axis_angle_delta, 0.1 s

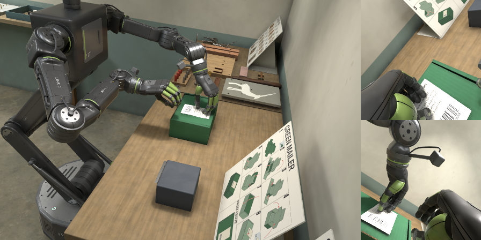R 478 -114 966, 70 9 -70, 71 -1 71, 20, tips 15 29 124, 21 64 125, 4 65 125, -12 65 121, -28 67 109. L 574 -34 919, -11 -1 -99, -89 44 9, 18, tips 15 -31 124, 21 -65 125, 4 -62 125, -12 -63 122, -27 -65 109. Base. Camera 666 -1061 1507, -14 83 -54, 97 23 10

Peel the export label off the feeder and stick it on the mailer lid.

right position: 1.3 -3.3 0.9; rotation: 0.29 0.86 0.43 10.3; gripper: 2.0; thumb: 0.0 0.0 0.0; middle: 0.0 0.0 0.0; ring: 0.0 0.0 0.0; little: -0.1 0.0 0.0
left position: -0.1 0.1 -1.0; rotation: 0.18 0.98 -0.02 1.0; gripper: 2.6; thumb: -0.1 0.0 0.0; index: 0.0 -0.3 0.2; middle: 0.0 -1.2 0.5; little: 0.0 -0.1 0.0
base: 0.0 0.0 0.0
